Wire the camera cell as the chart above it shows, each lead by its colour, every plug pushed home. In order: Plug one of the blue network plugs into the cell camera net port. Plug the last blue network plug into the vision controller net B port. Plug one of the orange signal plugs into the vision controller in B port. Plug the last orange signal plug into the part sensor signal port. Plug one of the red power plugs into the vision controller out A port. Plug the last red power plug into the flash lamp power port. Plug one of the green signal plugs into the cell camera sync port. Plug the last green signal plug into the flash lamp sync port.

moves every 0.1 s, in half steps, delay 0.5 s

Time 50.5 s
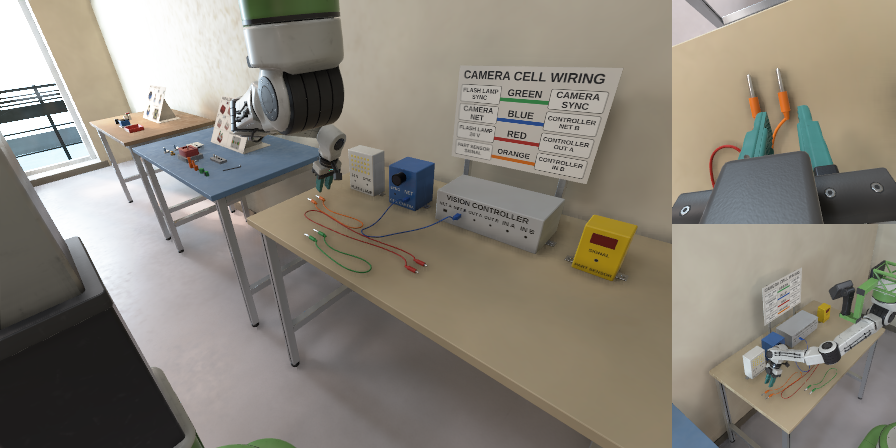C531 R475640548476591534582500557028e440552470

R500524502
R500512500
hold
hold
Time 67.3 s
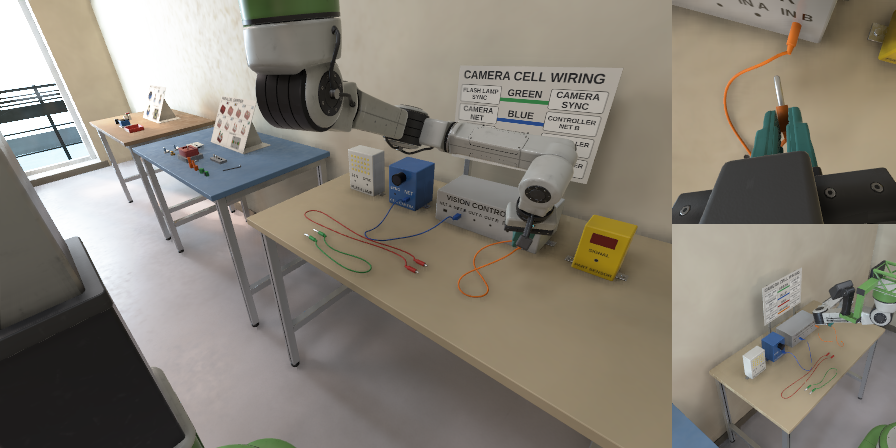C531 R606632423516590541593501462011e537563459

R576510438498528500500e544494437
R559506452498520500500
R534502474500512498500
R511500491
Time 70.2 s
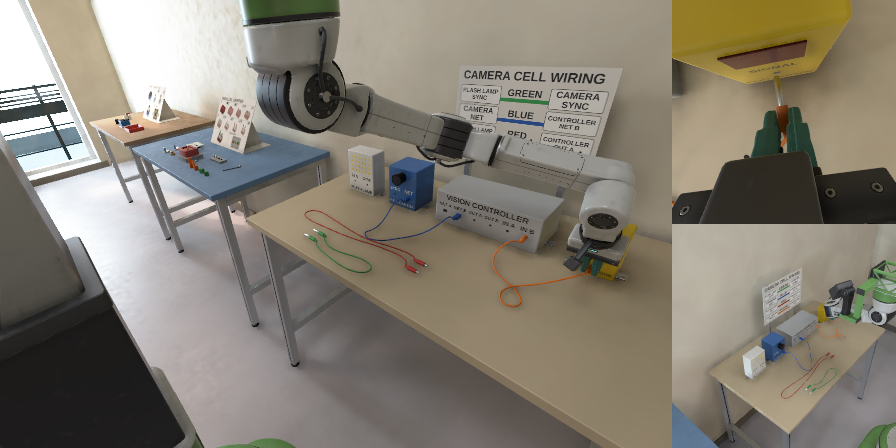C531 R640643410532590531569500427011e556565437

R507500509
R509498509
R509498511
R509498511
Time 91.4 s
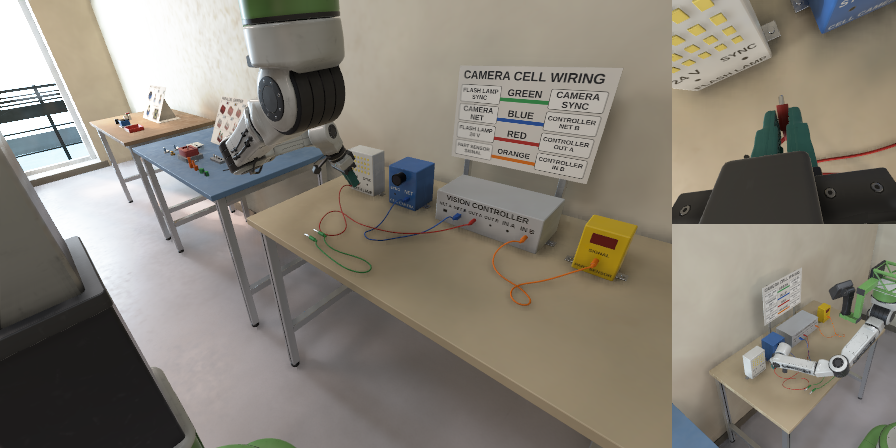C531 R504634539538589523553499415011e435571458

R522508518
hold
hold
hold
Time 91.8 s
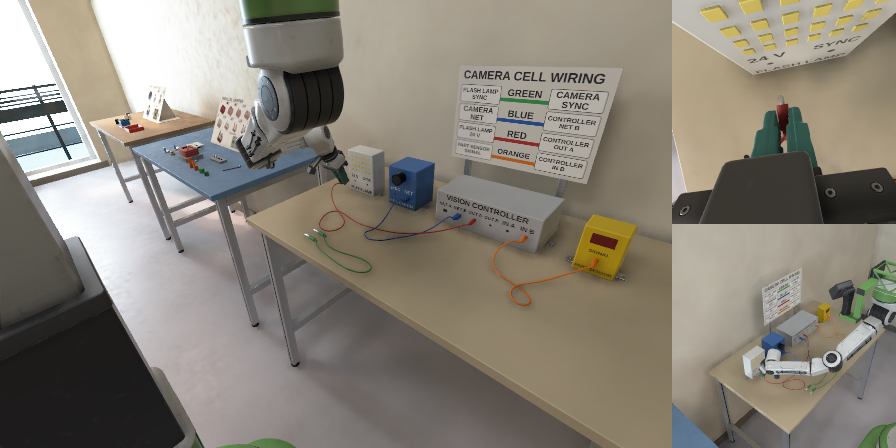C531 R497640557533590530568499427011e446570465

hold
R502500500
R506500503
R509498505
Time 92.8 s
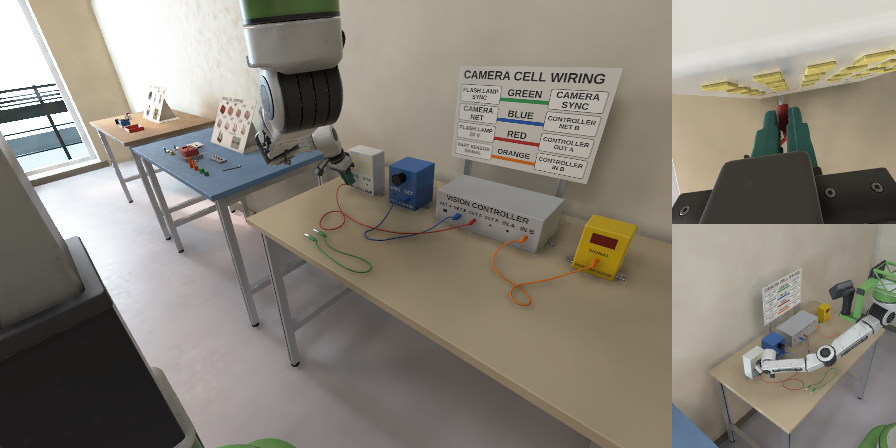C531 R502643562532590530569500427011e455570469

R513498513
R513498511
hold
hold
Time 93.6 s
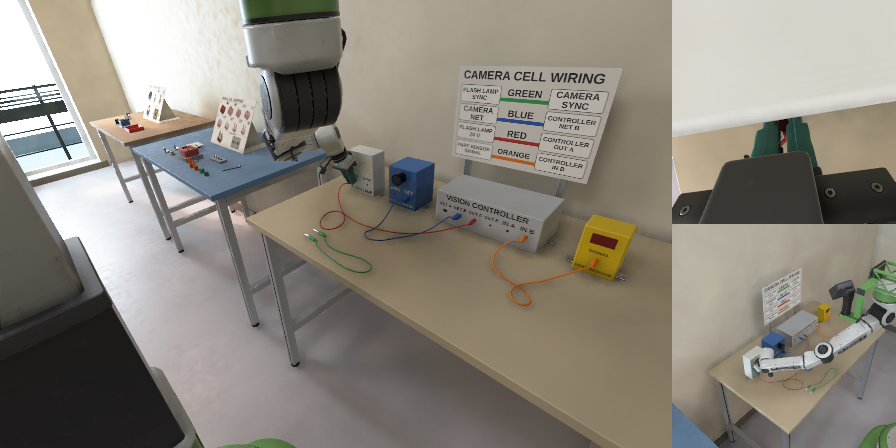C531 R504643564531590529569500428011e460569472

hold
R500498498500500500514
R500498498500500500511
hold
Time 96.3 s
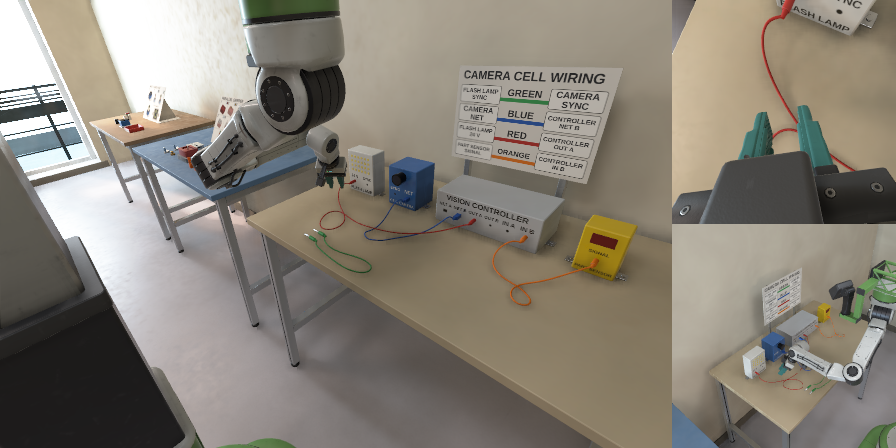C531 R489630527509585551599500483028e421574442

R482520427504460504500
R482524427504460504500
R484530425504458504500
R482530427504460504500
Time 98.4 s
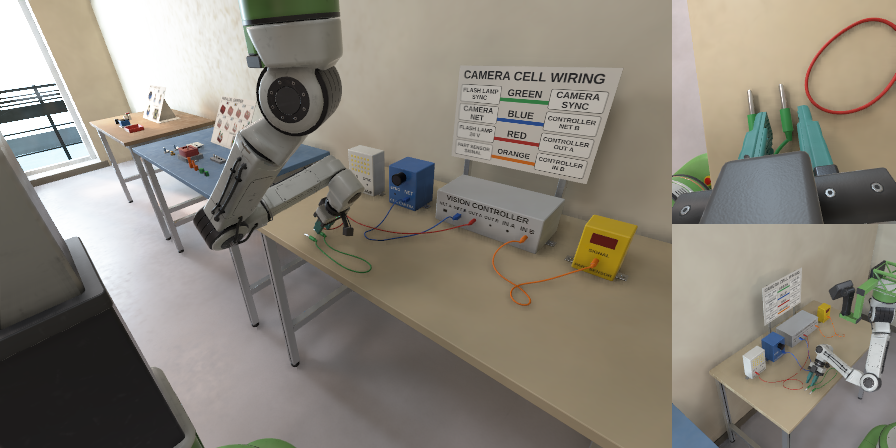C531 R475648485460579546576500565028e427598414

hold
hold
hold
hold
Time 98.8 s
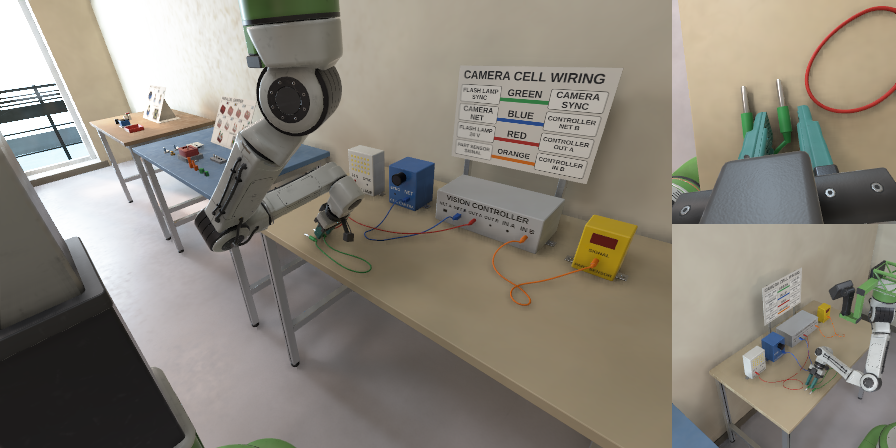C531 R475652485460579547576500565028e427598414

hold
hold
hold
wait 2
R502466502500502500500
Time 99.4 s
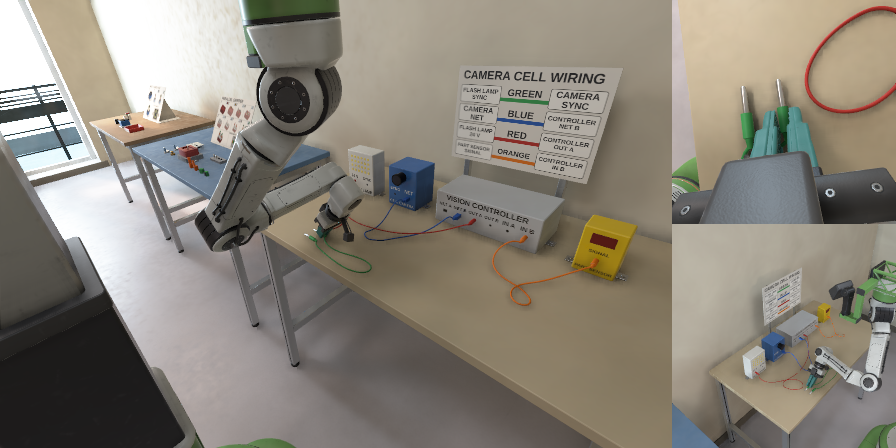C531 R475652485460579547576500565011e427598414

R507434505500506500500
R522430516500520500500
R535446527500532500500
R543456530500540500500
R545460530500540500500
R545464530502540500500e484466538
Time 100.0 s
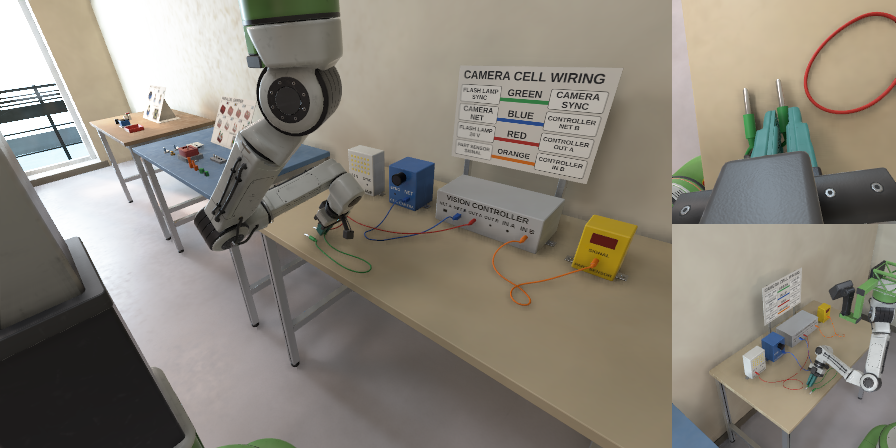C531 R476647486460579547577500564011e427598414

R543470530502540500500e484466536
R543476530500540500500
R545480530500540500500
R545486528500542498500
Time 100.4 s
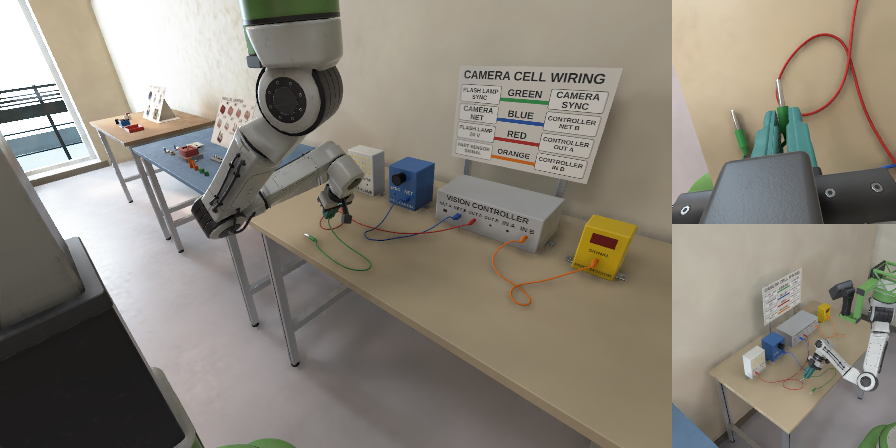C531 R483636490472579554589500545011e424594420

R545492526500540498500
R545496526500540498500
R545500528500540500500
R543502526500540500500
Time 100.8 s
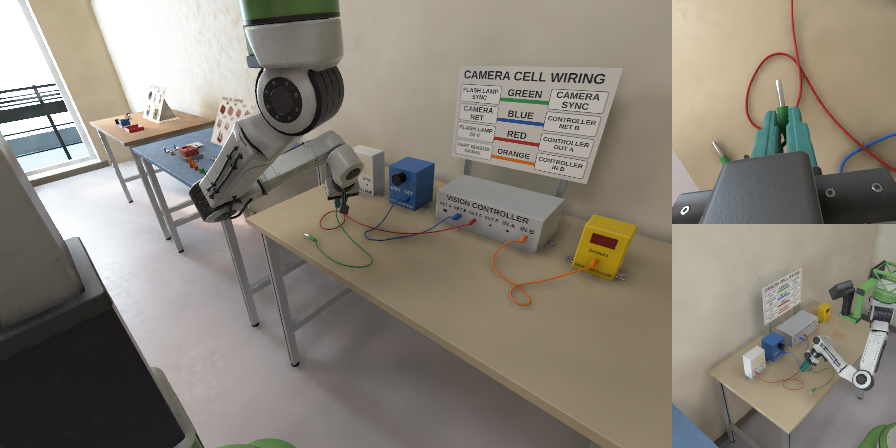C531 R492630497488579560598501518011e422587428

R543506526500540500500
R545508526500540498500e500462538
R545510524500542498500
R543512524502540500500
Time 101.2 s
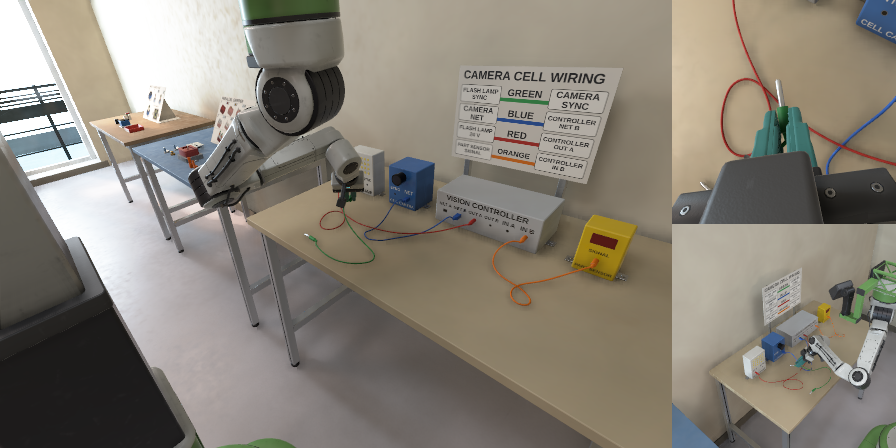C531 R502629502507579561599500489011e421582434

R543514524500540500500
R545518524500540498500
R545520526500538498500
R548534533500528500500
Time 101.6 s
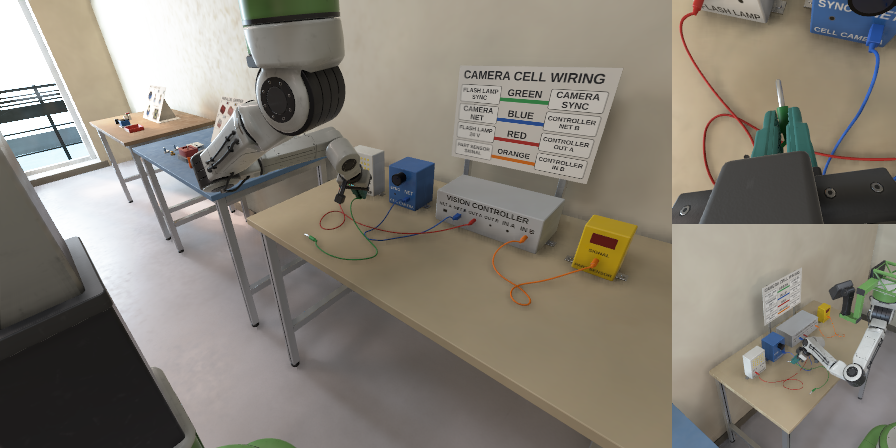C531 R512630507524579556592500461011e421575442

R550546541500518500500e555498551
R544540540e552506541
R533522531
R518508516500500500500
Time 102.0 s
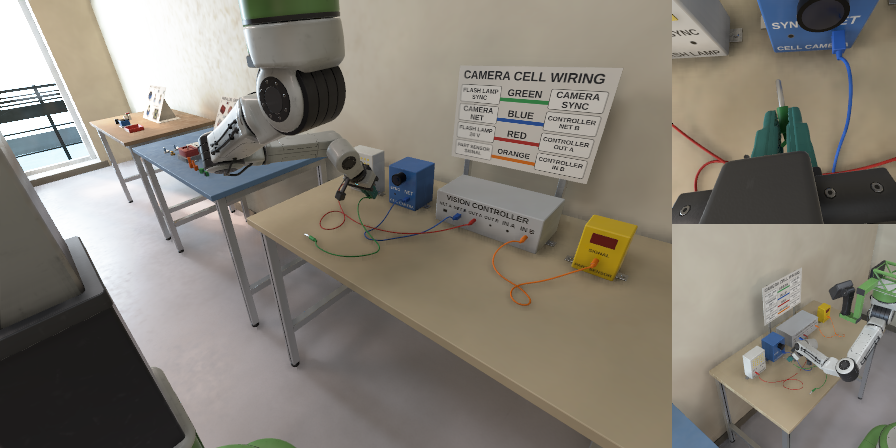C531 R521634512540579547577500436011e424567451

hold
R500500500
hold
hold
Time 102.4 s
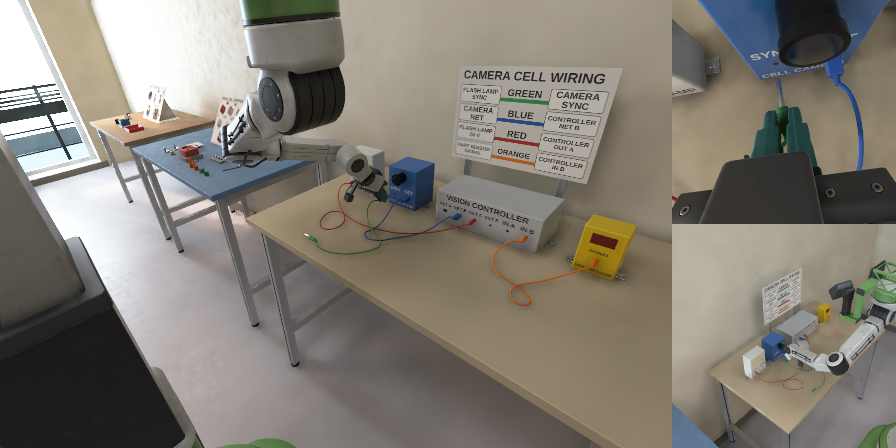C531 R531642520545579542569500427011e434565461

R500500502
R505500506
R507500507
R509498507
R507498507
R509498507
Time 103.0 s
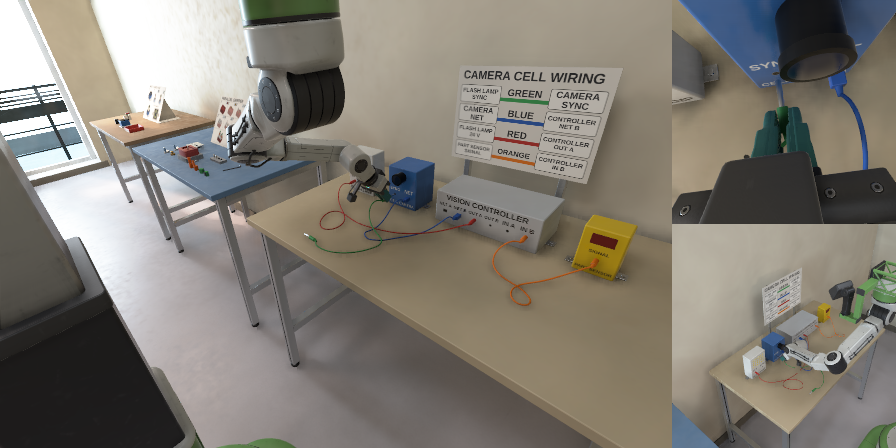C531 R533642521545579542569500427011e437566462

R509500507
R509500507
R509500507
R509500507
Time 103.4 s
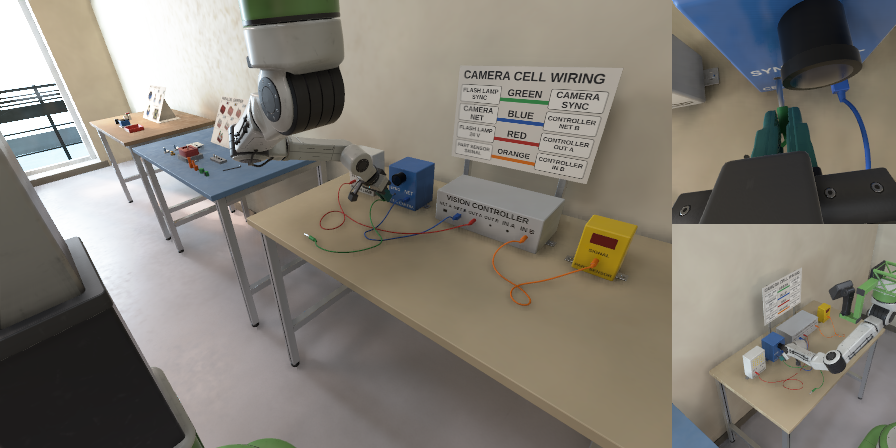C531 R534642523545579542569500427011e438566463

R509500509
R509500509
R509500509
R511498509
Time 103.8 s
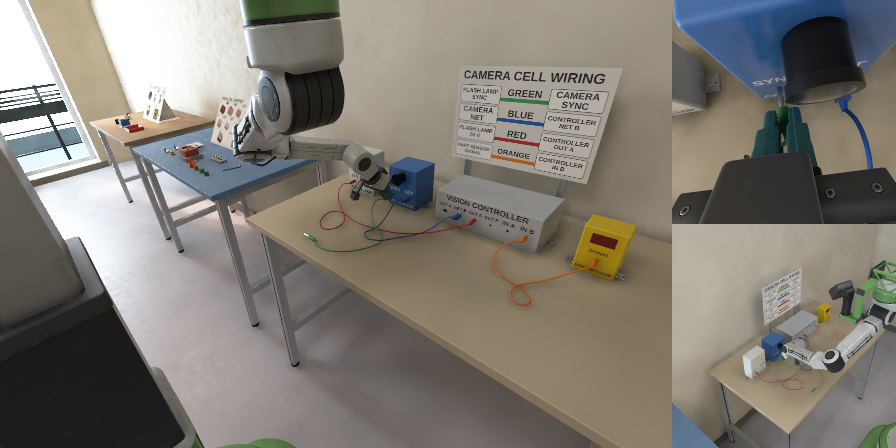C531 R535642524545579542569500428011e440566465

R513498511
R515500512
R516500514
R515500512
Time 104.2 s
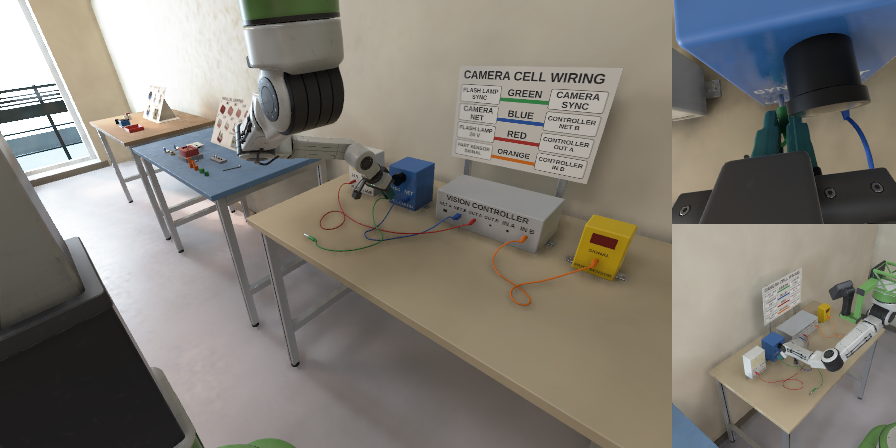C531 R537642526544579542569500427011e442566466

R513500513
hold
hold
hold
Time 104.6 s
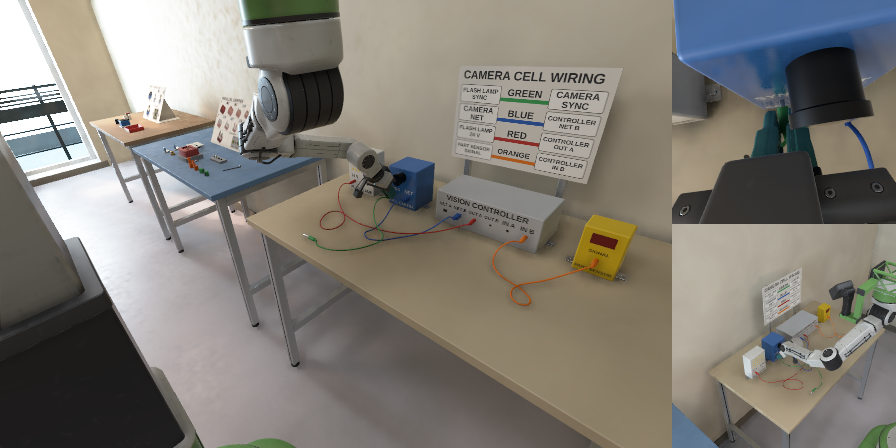C531 R538642527544580542569500428011e444566467

R504500502
R500498498
R500498496
hold
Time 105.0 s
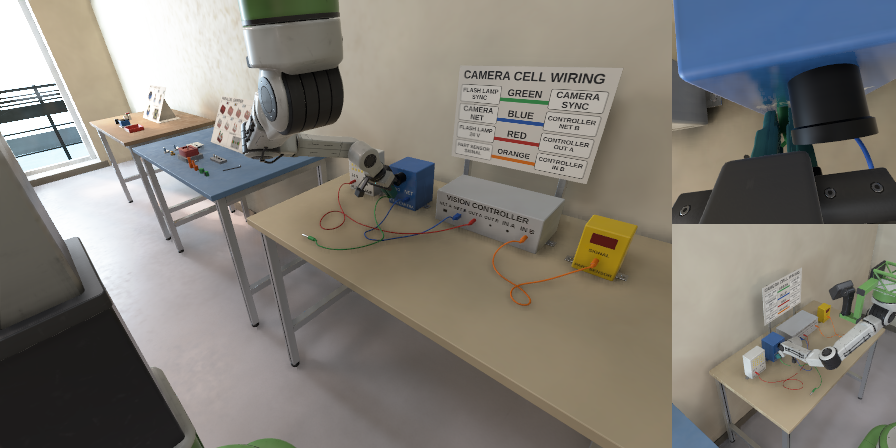C531 R539642528544580541569500427011e445566467

hold
R500500498500500500515
R500500498500500500511
hold
hold
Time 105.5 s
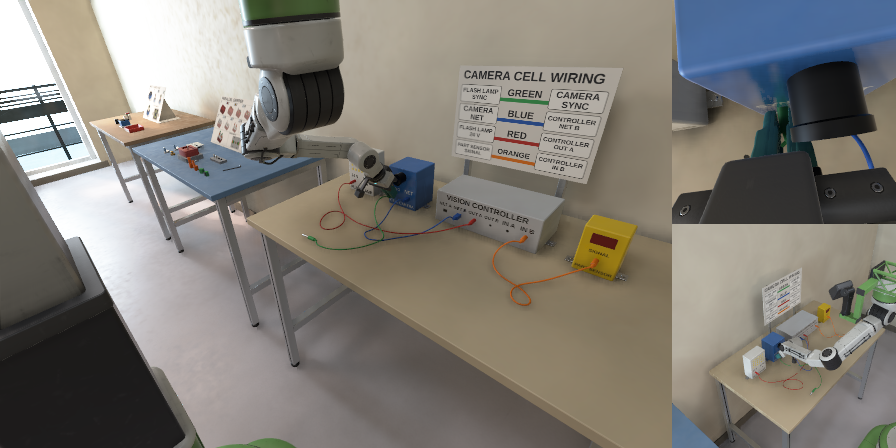C531 R539642528544579542569500428011e445566467

R500500498
hold
hold
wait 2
R484478484500500500506
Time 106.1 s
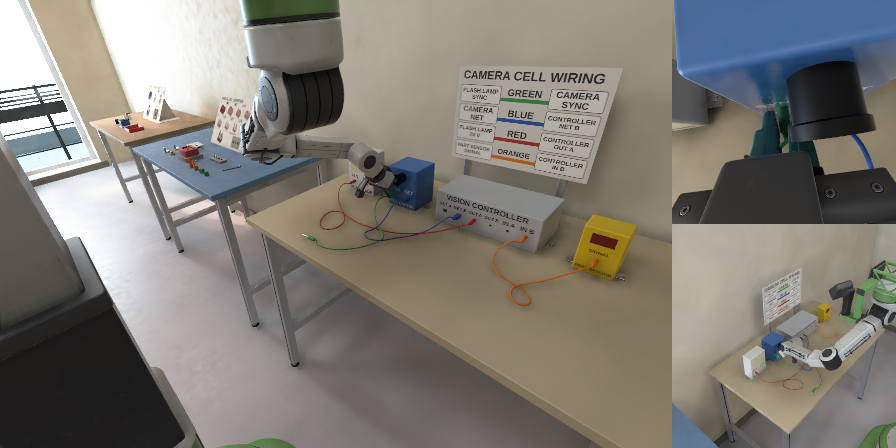C531 R539642528544579543569500428018e444566467

R466456467e450474483
R449444455500492500500e435472471
R443450450498484500500
R443466454496474502500
R446482461496466504500
R448492465496462502500
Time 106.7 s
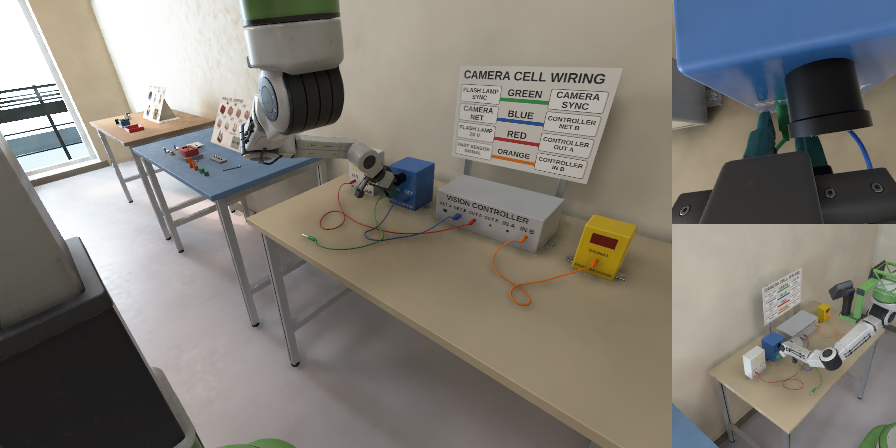C531 R538641527544579542569500428022e443566466

R446494465494462503500
R446496465494462503500e480520466
R448496463494462503500e483518470
R448496463494462503500e485520469
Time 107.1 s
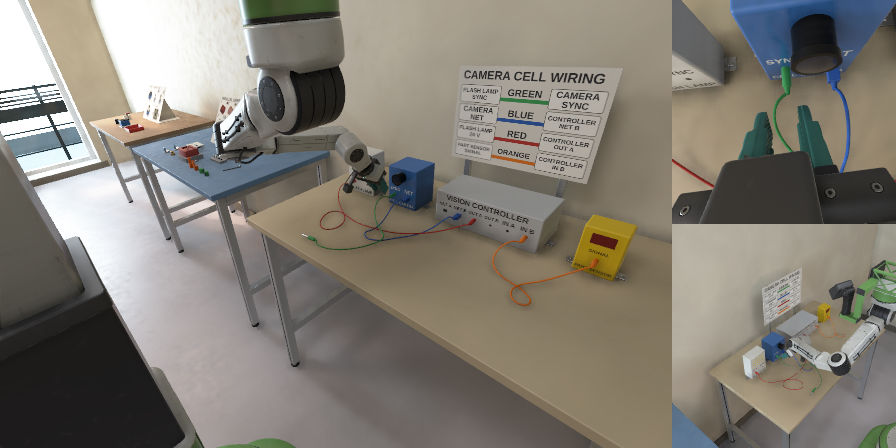C531 R526631517539580546576500435028e430563459

R448498463494462503500e489522469
R450500461494462503500e489522467
R448500461494462503500e491520469
R448502461494462501500e491520467
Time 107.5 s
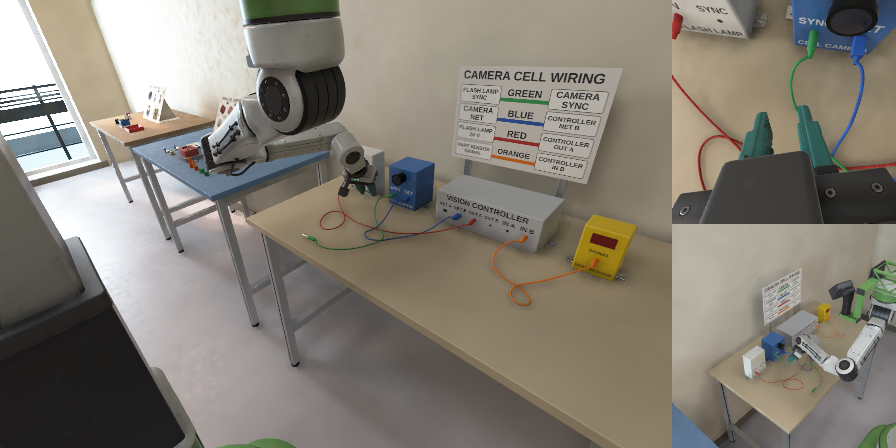C531 R515630510524582552591500458028e424568451

R448504461496460500500e491520467
R450508461496460500500
R450510461494462501500
R450514461494462499500
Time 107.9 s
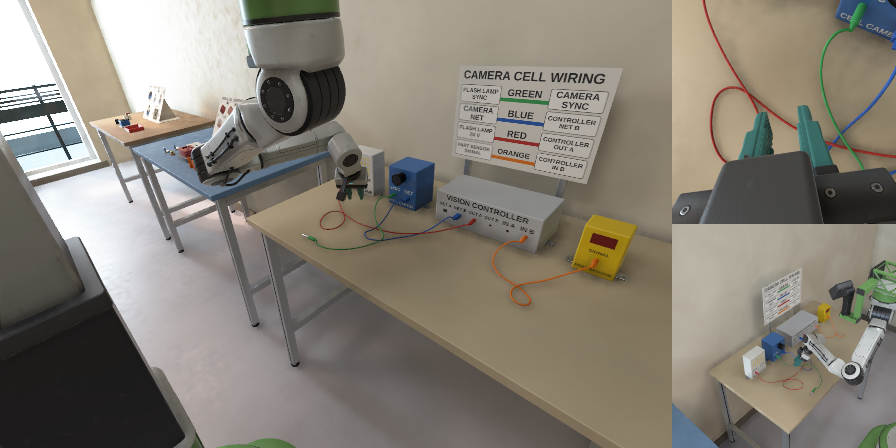C531 R504629502509584553599500484028e421572444

R448518459494462499500
R450522459494462499500
R450524459494462499500
R450526459496462498500
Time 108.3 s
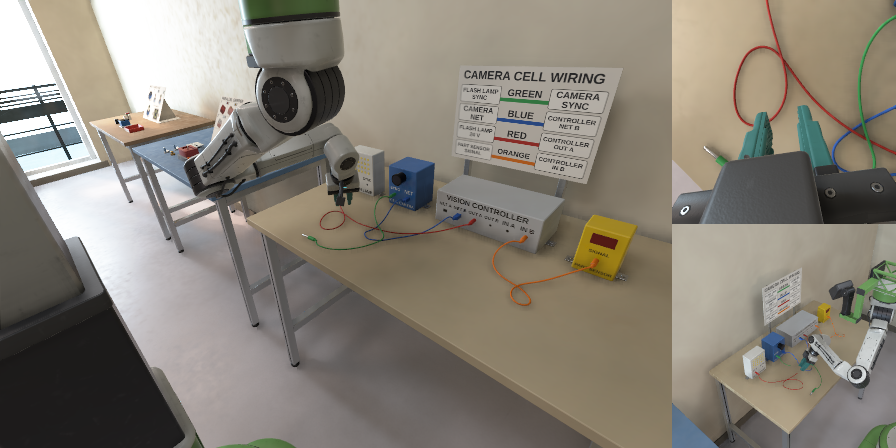C531 R493630495494586551599500513028e418577436

R452526461496464498500
R460524466496470498500
R469518473496476498500
R482510486498486500500e497502486
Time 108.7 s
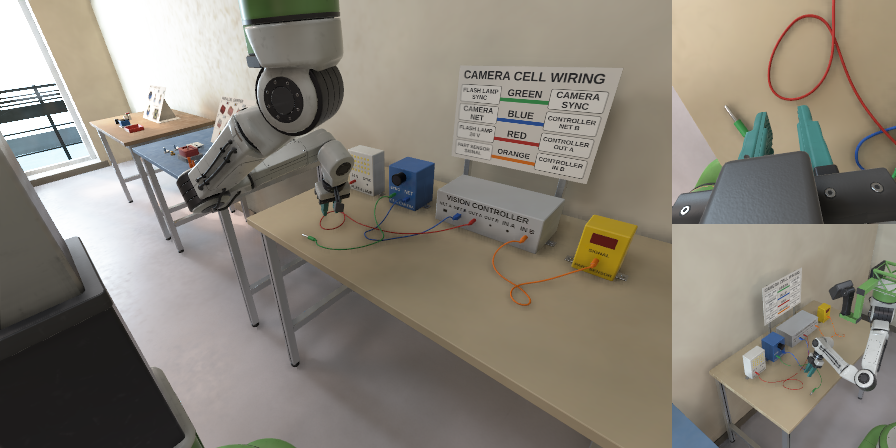C531 R482634486482588544592500539028e416582427

Re498498500
hold
hold
R494512503500492500500
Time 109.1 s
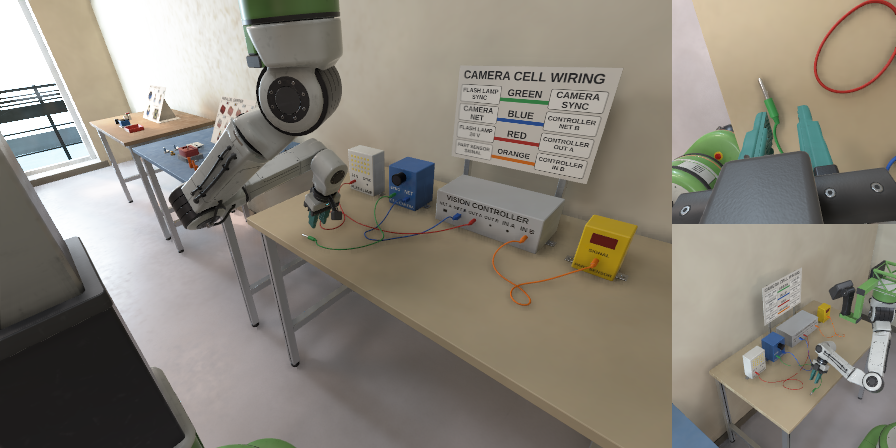C531 R472639479473590535579500561028e415586416

R489528507500484498500
R489542509500482498500
R491548509500486500472
R496542504
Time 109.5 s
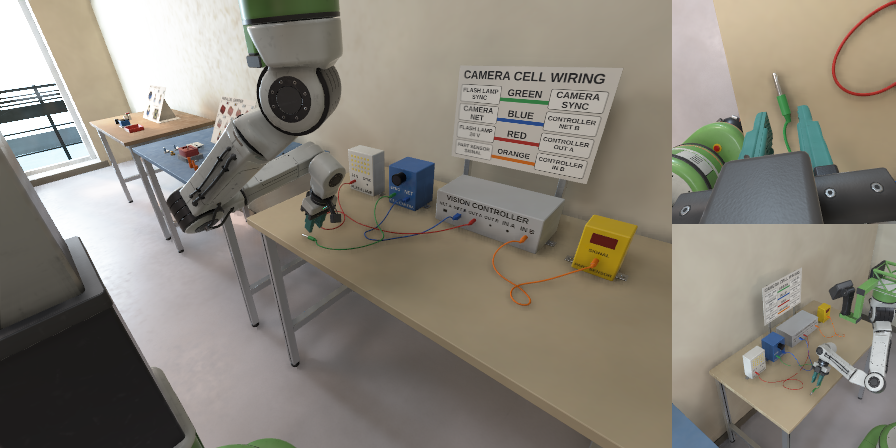C531 R470641477471590533575500566028e415586415

R498530500500498500500
R500514500
hold
hold
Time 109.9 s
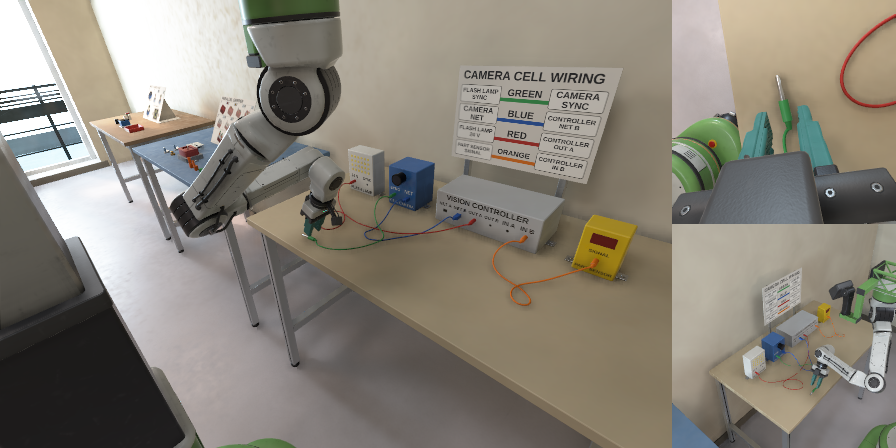C531 R468646478469590530569500572028e417589414

hold
hold
hold
hold
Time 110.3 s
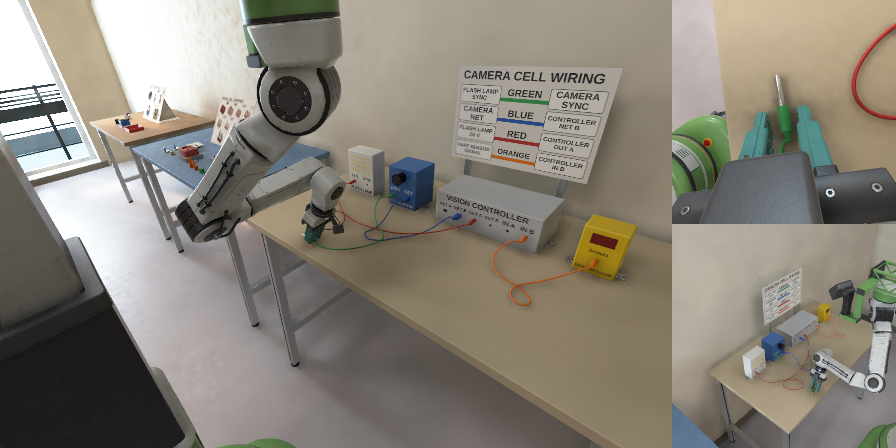C531 R468652479468590529567500575024e419591413

R500468502500502500500
R505438508500506500500
R516434522500518500500
R526448538500530500500
R531458545500538500500e489466549
